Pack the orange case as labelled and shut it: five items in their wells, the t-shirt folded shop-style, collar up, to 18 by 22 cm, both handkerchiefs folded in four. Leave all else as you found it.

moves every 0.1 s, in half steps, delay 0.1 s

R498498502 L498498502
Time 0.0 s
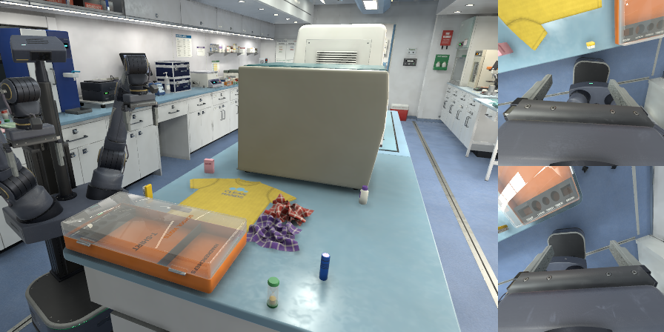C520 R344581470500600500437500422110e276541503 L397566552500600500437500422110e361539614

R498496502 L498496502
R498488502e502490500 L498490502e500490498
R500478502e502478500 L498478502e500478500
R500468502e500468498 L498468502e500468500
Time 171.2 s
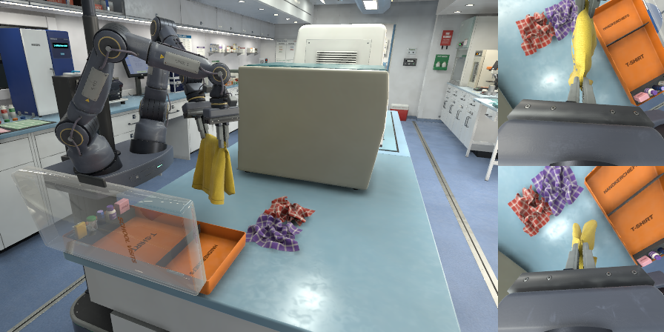C520 R478570500506600493415501447007e400489493 L461570528523590464415500447005e411476605

R465496460500522502500 L486496473500522500500
R465496460500522502500 L486498473500524500500
R465498460500522500500 L486498471498524500500
R463498459500522500500 L486498471498522500500
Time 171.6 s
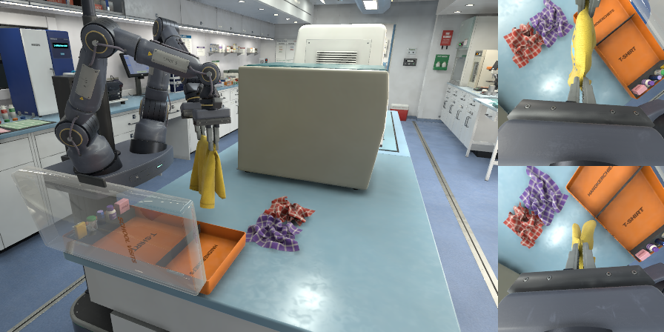C520 R471570491504600492407501462007e394486490 L458570521516590460407500463005e414476603

R463498457500524500500 L486498469500522500500
R463498455500524500500 L484498469500522500500
R463498457500522500500 L484498467500522500500
R461498455498522500500 L484498467500522500500
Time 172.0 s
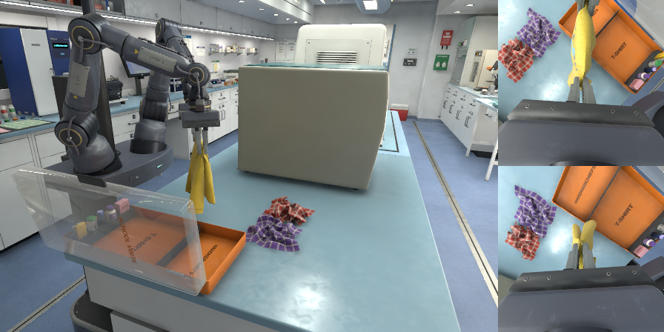C520 R463570481503600492402501479007e387484488 L455569514509590458402500478005e417477599

R461498453498522500500 L484498463500524500500
R461498453500522502500 L485498461500524500500
R461498453500524502500 L483500457500524500500
R461498451500524500500 L483500455498522500500
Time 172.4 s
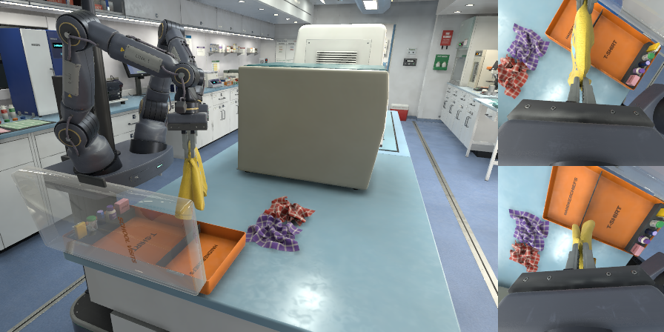C520 R455570471501600491400500495007e382483486 L452569505502591458400500496004e421480593

R459498451500522500500 L483498453498522500500
R457498451500522500500 L485498451500522500500
R457498449500522500500 L485500447500522500500
R457498447500522500500 L486500445500522500500
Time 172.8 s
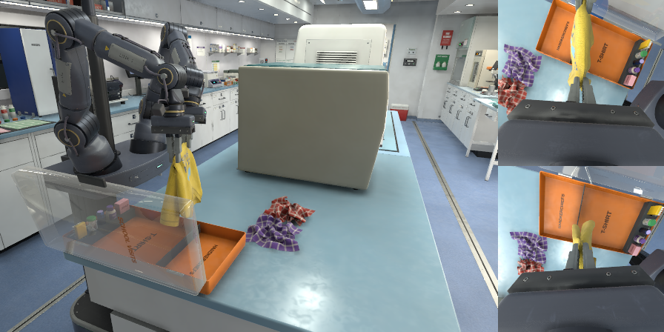C520 R446570459500600491401501512007e376481483 L449570494495591458401500512004e426483585

R457498449498522500500 L484498443500522500500
R457498449498524500500 L484498441498524500500
R459498451500522500500 L484498443498522500500
R465498456500518500500 L487498451498518500500
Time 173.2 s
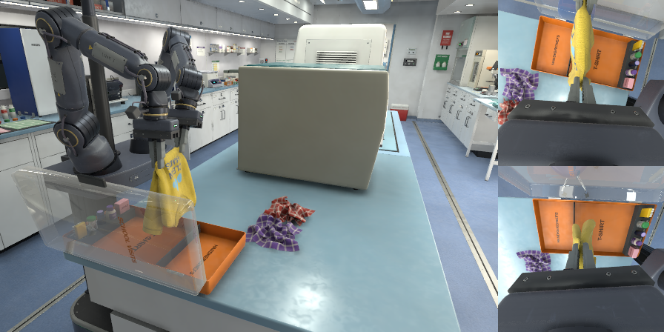C520 R437570448498600491404501529007e371481481 L446570481488591459404500528004e430489575

R468498462500516500500 L487498457500516500500
R476498472500512502500 L492498469500512500500
R483496483498508502500 L493498480498508498500
R492496493498504500500 L497498492498504500500
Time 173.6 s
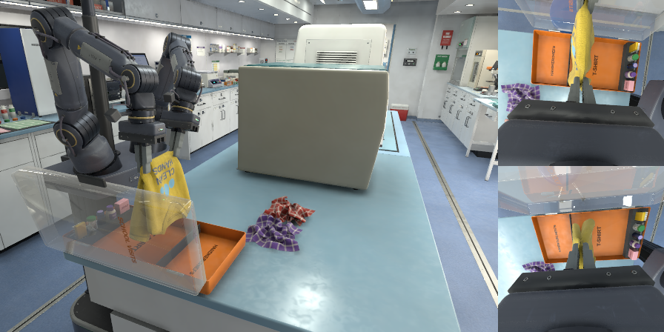C520 R431570441497600491407500538007e370481481 L444570473484591461407500538004e431493568

R496498502 L496498500500502500500
hold
hold
hold
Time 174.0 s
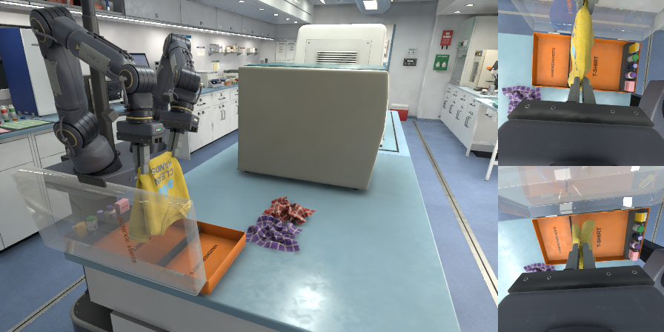C520 R431570441497600491407501538007e369481481 L444570473484591461407500538004e431493568

hold
hold
hold
hold
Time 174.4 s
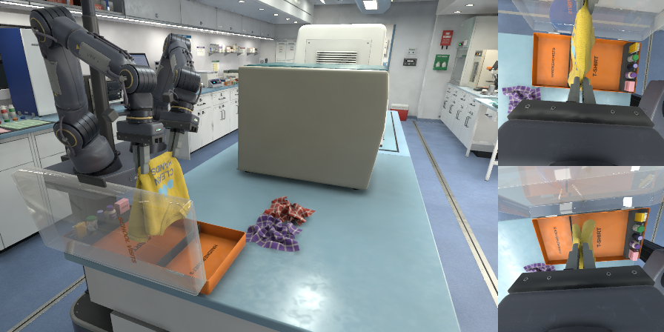C520 R431570441497600491407501538007e369481481 L444570473484591461407500538004e431493568

R500496504 L502496504
L502496506
hold
hold
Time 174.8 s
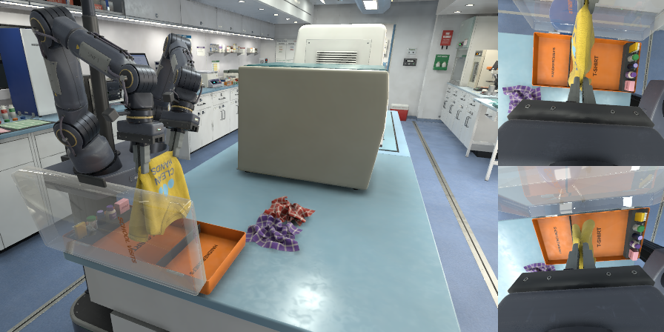C520 R431570441497600491407501538007e369481481 L444569473484591461407500538004e431493568

hold
hold
hold
R498498504500502500500
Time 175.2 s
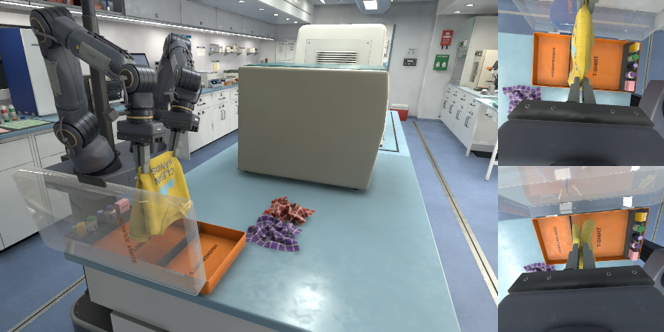C520 R431570441497600491407501538007e369481481 L444569473484591461407500538004e431493568

hold
hold
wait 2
R510498497 L508498497
R523498491 L523500491
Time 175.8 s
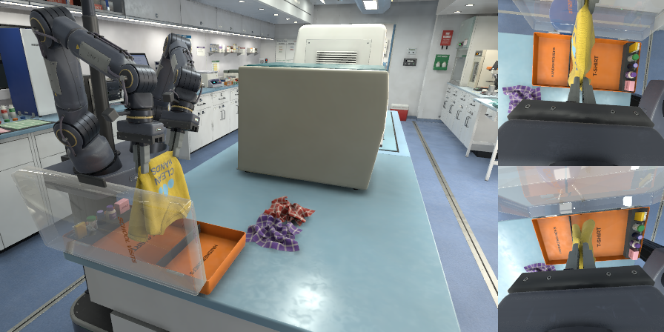C520 R432570441497600491408501538007e370481480 L444569473484591461407500538004e432493567

R535500488 L537500484
R545502485 L543502481
R547504481 L545502481
R545504481502502498500 L545504481
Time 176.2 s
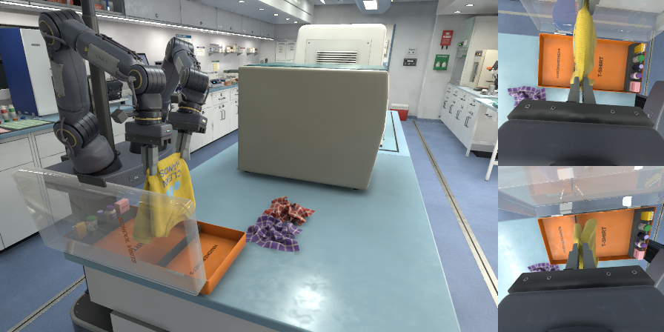C520 R440570437497600491408500538007e379485478 L453570469484591461407500538004e436499563

R545504483 L545506483
R547508483500500500500 L547508483
R547514483 L547512483498502500500
R545520485 L543520485
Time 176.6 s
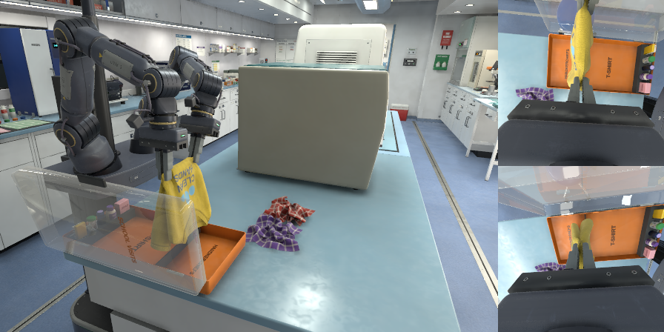C520 R450572432497600492408500539007e390490476 L463572464484591461408500538004e440508557

R535528488 L537530488
R527534492 L527536492
R510542499 L510542499
R492544505 L492544505
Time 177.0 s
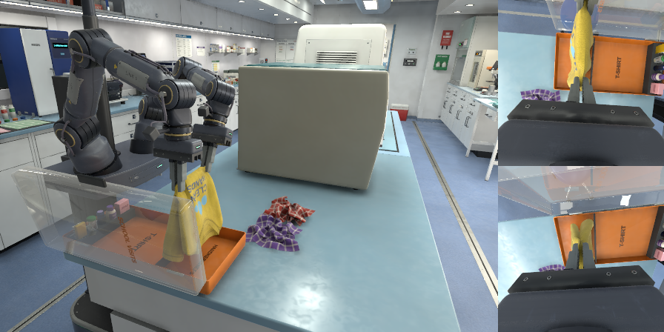C520 R458579429497600492408500539007e397496474 L470579461483590461408500539004e444515553

R471536514498500498500 L471536512498500498500
R461524519498500496500 L461524517498500496500
R455516521498500494500 L452514523498500496500e479462515
R453510521498502496500 L452510523498500496500e477464515
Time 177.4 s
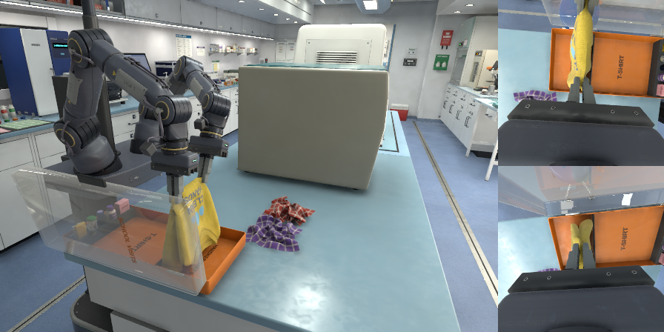C520 R452587432499600491408502538007e391492474 L464586464485590460408502538004e441509557

R452508523498502496500 L452510523498500496500
R452508523498500496500 L452510523
R453512521498500496500 L452512523498500496500
R453516521498500496500 L453516521
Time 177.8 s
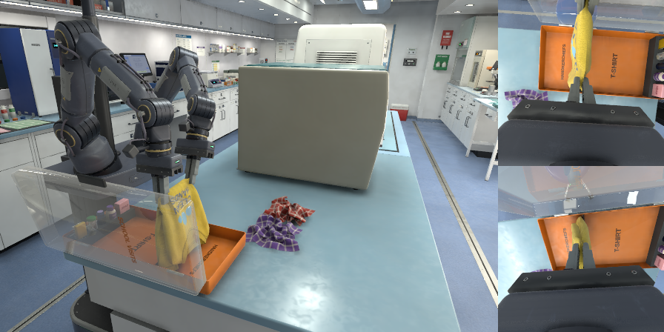C520 R441590436502599490408506539007e383487476 L454589468488590459408505538004e437502560

R455520521 L455520521498502496500
R457522519498500498500 L457522519498502496500
R459524519498500496500 L459524519498500496500
R459526519498502496500 L459528519498500496500
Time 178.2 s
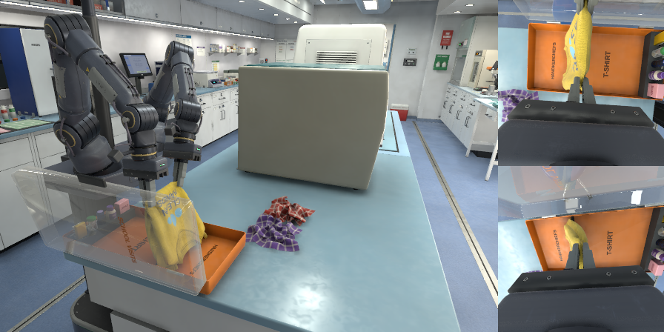C520 R432595440505599489408509538007e377485477 L445594472490590458408508538004e433499561

R459528519498502496500 L459528519498500496500
R461528519498500496500 L461528519498500496500
R461528517498500496500 L461528517498502496500
R459530517e488500493 L459530517
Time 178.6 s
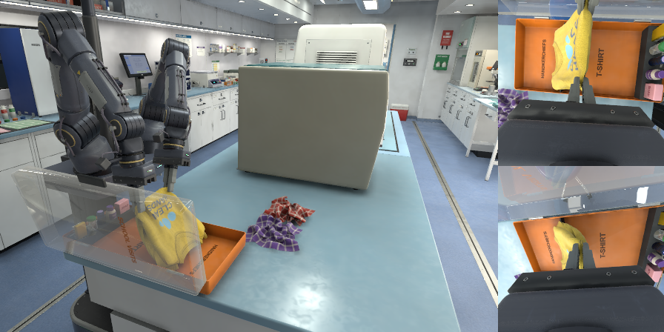C520 R423601444508599488408512539007e374484478 L436601476493590457408511538004e429497560

R461530519498500498500 L459532519500500498500
R461530519498500498500 L461532519498500498500
R461532517 L461532517498500498500
R463532518500500498500 L463534518500500498500
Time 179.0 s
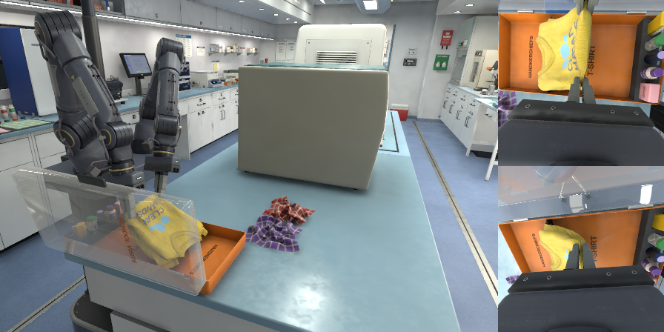C520 R414609448510599487409514538007e374484477 L426609479495589456408513538004e425497557

R463534518 L463536518500500498500
R463534518498500498500 L463534518498500496500
R463534518 L463534518
R463532518 L463534518
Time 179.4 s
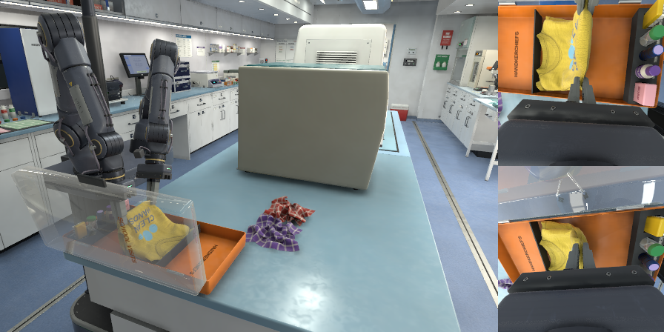C520 R407616451511598486409515538007e378486475 L419616482496589455409515537004e420499552

R463534518500502498500 L463534518
R463534518 L463534518
R463534518 L463534518
R463534518 L463534518
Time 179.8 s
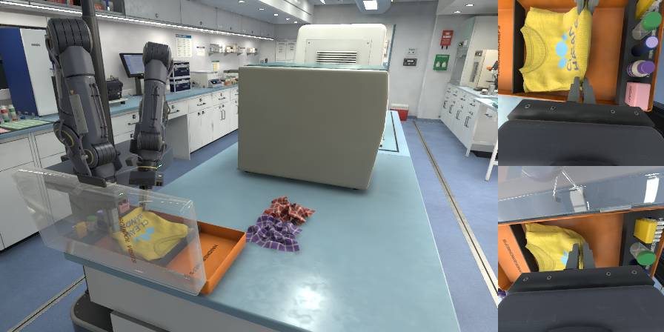C520 R398625454512598486409516539007e385490473 L411625486497589455409515538004e415502547

R467530516500500502500 L467530514
R473526512 L473526514500502502500
R477520511500500502500 L479520513
R485512509500500502500 L486514507500500502500
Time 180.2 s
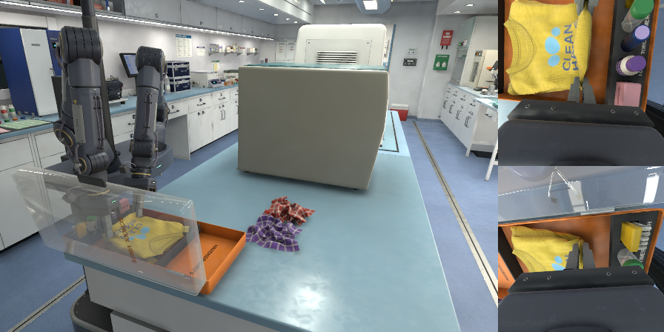C520 R393631457511598486409515539007e392495470 L405630488496589455409514538004e413505543

R492504505 L490506505
hold
hold
hold
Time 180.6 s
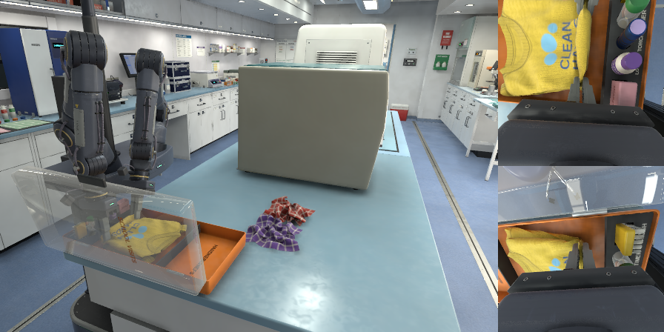C520 R391632457510599486409515539007e393496469 L404632489495589456408514538004e412506542

hold
R500498500500498500507 L500496502500500500510
R498498500500498500519 L500494502502500500521
R494494502 L496492504
R490490505500500500525 L490490505500500500527
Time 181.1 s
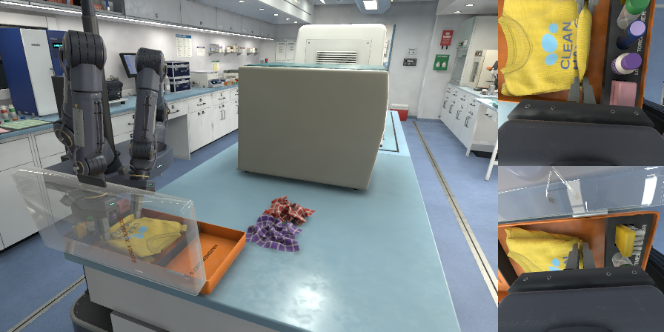C520 R391632457510599487409514538007e392496469 L404631489495590456408513538018e412505543

R488488507500500502500 L488488507
R489486507500500504500 L489486507502500502500
R490482505502500506500 L490482505504500506500
R490476505503500508500 L492478503503500508500
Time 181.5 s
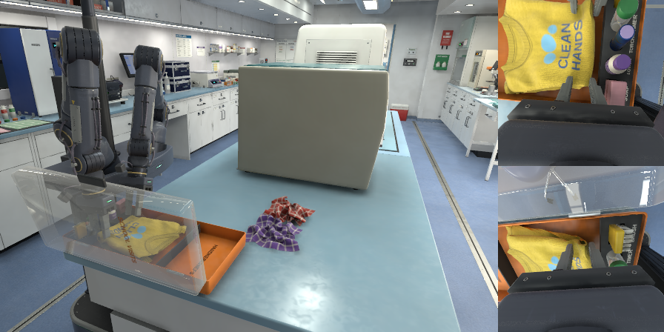C520 R389629458507599487408512538032e388493471 L401628490493590458408511538031e412503545

R494468504503500508500 L496470504503500508500
R500462502503500508500 L498460504501500508500
R506454500502500506500 L504452500501500508500
R512448499502500506500 L510450499504500506500
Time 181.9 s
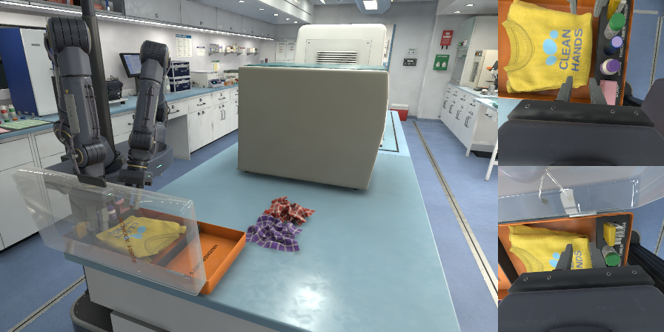C520 R389621458502599490408506538032e378485476 L401620490488590459407504538031e416498551

R518438495504498506500e424470521 L518440495504498506500
R523430491504494506500e419474517 L528430494504492506500
R522436493504488504500e435484514 L536438500504480504500
R522452499504482502500e455492511 L541456513506472500500
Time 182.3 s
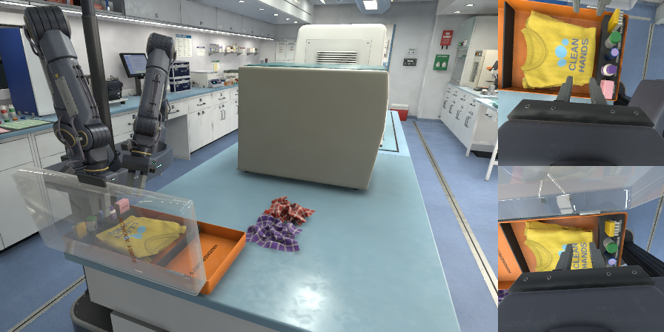C520 R393607456498600492406501534032e362480481 L407607489487591461405499531031e418491560

R520460501504480500500 L549464523506468500500
R520464501504480500500 L554468536506468500500
R520468503504480500500 L559472548506468498500
R520474507504480500500 L561474552506468498500
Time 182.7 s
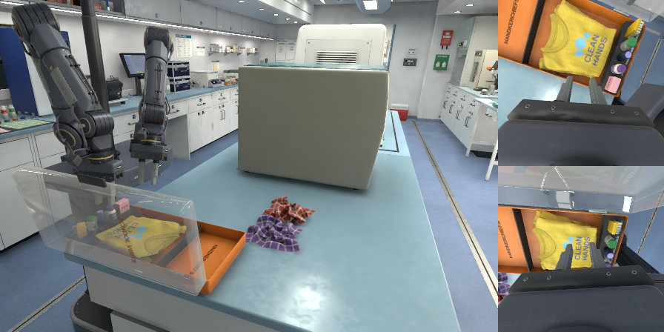C520 R398599456499600495402499519032e356479482 L419600496496593463400499507031e413485568

R520474507504480498500 L562476556506468498500
R520476507504480498500 L562482558506468498500
R520478505504478498500 L564484560506468498500e484486525
R524480508504478500500 L567486554506468498500
